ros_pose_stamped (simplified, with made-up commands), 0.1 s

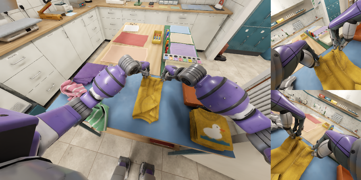R 548 -70 87, 16 21 -96, 95 23 21, 0, tips 16 35 126, 25 49 125, 3 52 127, -13 47 121. L 553 35 87, 16 -21 -97, -95 22 -21, 2, tips 15 -36 125, 21 -53 126, 4 -54 126, -13 -47 121. Base. Camera 121 16 501, 58 13 -80, 21 -98 0
right_pose: {position: {x: 0.5482, y: -0.0704, z: 0.0868}, orientation: {x: -0.607, y: -0.783, z: -0.135, w: 0.001}}
right_gripper: {position: 0.0004}
right_thumb: {thumb_x: 0.0164, thumb_y: 0.0349, thumb_z: 0.1255}
right_index: {index_x: 0.0254, index_y: 0.0488, index_z: 0.1252}
right_middle: {middle_x: 0.0028, middle_y: 0.0517, middle_z: 0.1268}
right_ring: {ring_x: -0.0128, ring_y: 0.0474, ring_z: 0.1212}
left_pose: {position: {x: 0.5527, y: 0.0346, z: 0.0872}, orientation: {x: 0.610, y: -0.781, z: 0.132, w: 0.001}}
left_gripper: {position: 0.0023}
left_thumb: {thumb_x: 0.0149, thumb_y: -0.0363, thumb_z: 0.1255}
left_index: {index_x: 0.0211, index_y: -0.0531, index_z: 0.1263}
left_middle: {middle_x: 0.0042, middle_y: -0.0540, middle_z: 0.1259}
left_ring: {ring_x: -0.0128, ring_y: -0.0469, ring_z: 0.1213}
base: {forward: 0.0000, left: 0.0000, turn_left: 0.000}

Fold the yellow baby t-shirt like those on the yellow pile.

right_pose: {position: {x: 0.5293, y: -0.0693, z: 0.0979}, orientation: {x: -0.608, y: -0.779, z: -0.154, w: -0.011}}
right_gripper: {position: 0.0000}
right_thumb: {thumb_x: 0.0173, thumb_y: 0.0621, thumb_z: 0.1147}
right_index: {index_x: 0.0197, index_y: 0.0363, index_z: 0.1192}
right_middle: {middle_x: 0.0044, middle_y: 0.0421, middle_z: 0.1215}
right_ring: {ring_x: -0.0127, ring_y: 0.0472, ring_z: 0.1211}
left_pose: {position: {x: 0.5336, y: 0.0362, z: 0.0984}, orientation: {x: 0.611, y: -0.777, z: 0.151, w: -0.010}}
left_gripper: {position: 0.0000}
left_thumb: {thumb_x: 0.0180, thumb_y: -0.0631, thumb_z: 0.1148}
left_index: {index_x: 0.0196, index_y: -0.0373, index_z: 0.1195}
left_middle: {middle_x: 0.0047, middle_y: -0.0455, middle_z: 0.1217}
left_ring: {ring_x: -0.0127, ring_y: -0.0467, ring_z: 0.1211}
base: {forward: 0.0000, left: -0.0001, turn_left: 0.000}
